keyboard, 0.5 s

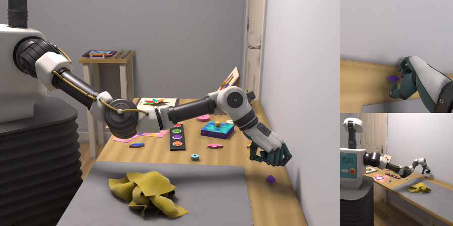R 277 524 1020, 6 99 11, 87 0 -50, 22, tips 17 21 107, 17 73 108, 7 43 74, -10 40 66, -21 39 59. Base. Camera 568, 0 33 94, 100 1 0

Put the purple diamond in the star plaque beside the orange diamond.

> d5 f11 s8 i2 e1 l1
